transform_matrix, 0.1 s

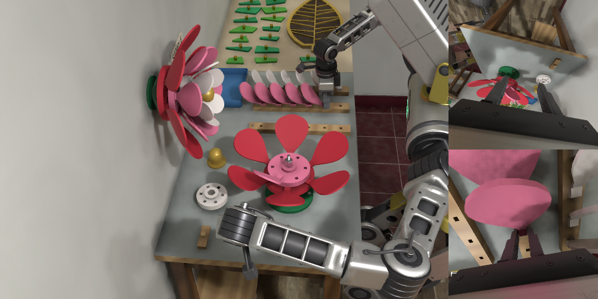R 344 -305 31, -5 0 -100, 14 -99 0, 20. L 420 400 215, 8 -56 -83, 99 13 0, 60. Base. Camera 209 1012 1086, 27 -67 -69, -95 -28 -10
right matrix: 0.988 0.141 -0.054 0.344 0.141 -0.990 -0.003 -0.305 -0.054 -0.005 -0.999 0.031; gripper: 0.020
left matrix: -0.108 0.991 0.078 0.420 0.820 0.133 -0.557 0.400 -0.563 0.003 -0.827 0.215; gripper: 0.060
base: 0.000 0.000 0.000

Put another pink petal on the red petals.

right matrix: 0.989 0.141 -0.054 0.344 0.141 -0.990 -0.004 -0.304 -0.054 -0.004 -0.999 0.031; gripper: 0.007
left matrix: -0.109 0.991 0.077 0.420 0.819 0.134 -0.557 0.400 -0.563 0.003 -0.827 0.215
